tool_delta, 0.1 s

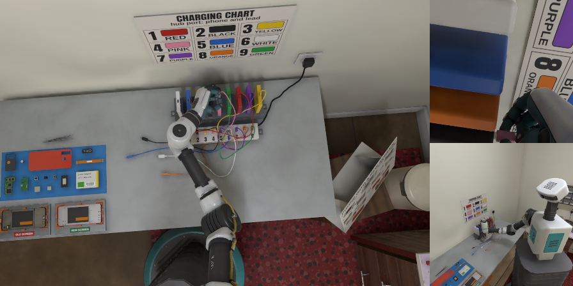R 17 1098 351, 85 47 25, -17 -21 96, 0, tips 13 39 103, 18 58 108, 6 46 62, -10 43 56, -22 42 51. Base. Camera 2091, -1 99 17, 100 1 0

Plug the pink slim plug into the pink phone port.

R507496505495501498500t508520488i505478485m500500500r500500500l501499501 B500500500
